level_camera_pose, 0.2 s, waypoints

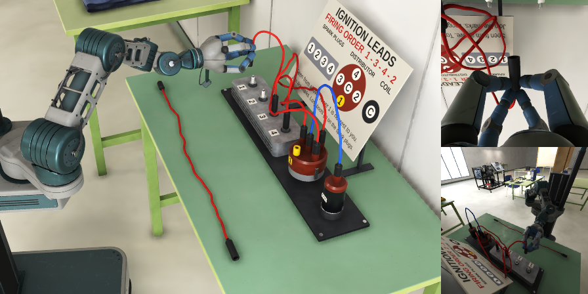R 89 973 1572, 92 5 40, -25 -70 67, 15, tips 0 -19 155, 24 0 156, 0 15 159, -9 0 158. Base. Camera 1204, 0 65 76, 100 0 0
R522743643592505540475430567015t500500500i500500500m500500500r500500500 B500500500

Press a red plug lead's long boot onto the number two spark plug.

R531751639592500540472429565000t500518490i468500480m500461472r535500473
